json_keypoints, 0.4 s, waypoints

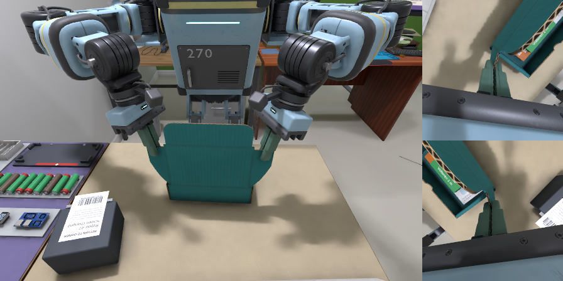R 572 -122 969, 11 23 -97, 90 -43 1, 2. L 579 127 968, 10 -22 -97, -93 -38 -1, 2. Base. Camera 949 25 1293, -79 -4 -62, -4 100 -1
{"right": {"points": [558.1, -149.4, 1085.5, 562.0, -117.7, 969.3, 581.8, -127.1, 969.5]}, "left": {"points": [567.4, 153.1, 1084.1, 569.1, 122.9, 967.5, 589.4, 131.2, 967.7]}, "base": [0.0, 0.0, 0.000]}

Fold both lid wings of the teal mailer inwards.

{"right": {"points": [525.3, -119.7, 1084.1, 549.4, -97.2, 968.3, 557.9, -115.3, 968.3]}, "left": {"points": [532.3, 125.2, 1082.3, 556.1, 103.3, 966.3, 565.5, 121.0, 966.6]}, "base": [0.0, 0.1, 0.000]}
